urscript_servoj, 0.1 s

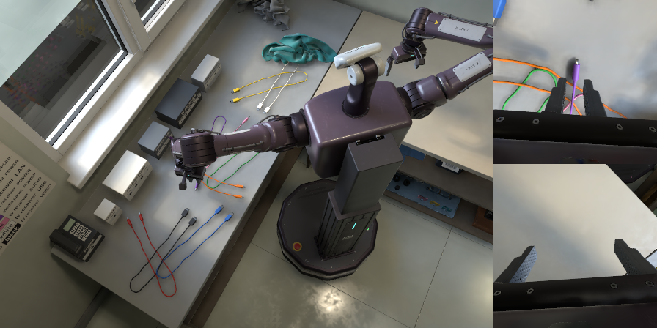R joints 3 120 4 135 -72 26 139, 329 -336 233, 0 0 -100, 0 100 0, 110. L joints 24 126 -81 115 -32 12 62, 160 565 62, 0 0 -100, 45 89 0, 24. Torso joints 706. Base. Camera -542 388 1561, 43 -3 -90, -23 -97 -8
servoj([0.0442, 2.0971, 0.0745, 2.3484, -1.2611, 0.4496, 2.4278]) # right
rq_move(0) # right
servoj([0.4222, 2.2029, -1.4056, 2.0153, -0.5641, 0.2022, 1.0881]) # left
rq_move(200) # left
set_torso([0.706])
set_base([0.000, 0.000, 0.0000])

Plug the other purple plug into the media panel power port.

servoj([0.0461, 2.0962, 0.0725, 2.3487, -1.2617, 0.4489, 2.4268]) # right
servoj([0.4123, 2.1166, -1.4418, 1.9674, -0.5275, 0.1566, 1.0867]) # left
rq_move(199) # left
set_base([0.000, 0.000, -0.0002])
